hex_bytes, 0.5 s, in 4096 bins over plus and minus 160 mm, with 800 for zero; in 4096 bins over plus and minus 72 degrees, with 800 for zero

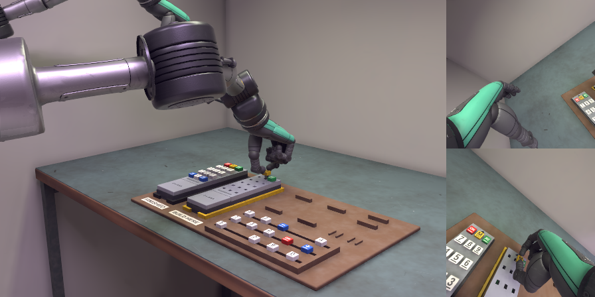R 91 333 1016, -1 100 1, 73 0 68, 3, tips 17 33 107, 18 58 108, 7 45 65, -10 42 57, -22 41 52. L -108 98 1190, 0 100 0, -71 0 -70, 96, tips 15 12 123, 21 -106 124, 4 -106 125, -13 -107 122, -28 -104 102. Base. Camera 378, 0 26 96, 100 1 0

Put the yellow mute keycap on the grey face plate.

8037F5830800800800FF0800800800800800800800800800800800800800800800800800800800800800000800800800800800800800800800800800800800800800800800800
